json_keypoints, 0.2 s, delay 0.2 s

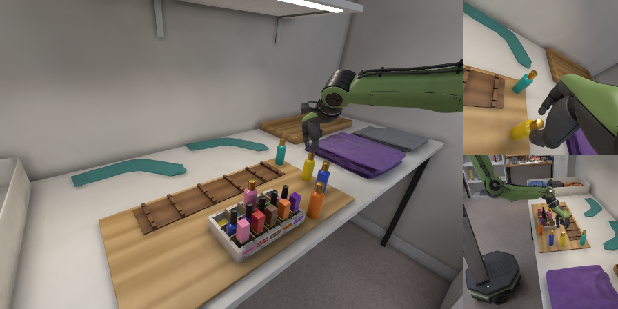R 456 -498 143, -10 -8 -99, 64 -77 0, 17, tips 15 24 124, 15 70 125, 6 43 74, -10 40 66. Base. Camera 306 155 418, 51 -74 -45, -81 -58 3
{"arm": {"points": [468.6, -487.9, 262.1, 444.4, -483.8, 143.2, 468.1, -512.2, 143.1], "thumb": [15.0, 24.3, 124.3], "index": [14.8, 69.5, 125.2], "middle": [6.1, 43.0, 73.7], "ring": [-10.2, 40.2, 65.7]}, "base": [0.0, 0.0, 0.000]}

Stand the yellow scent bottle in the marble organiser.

{"arm": {"points": [464.9, -509.7, 261.0, 440.2, -504.8, 142.2, 462.2, -534.5, 142.1], "thumb": [15.2, 24.9, 124.3], "index": [14.6, 69.2, 125.1], "middle": [6.0, 43.2, 74.1], "ring": [-10.2, 40.2, 65.8]}}
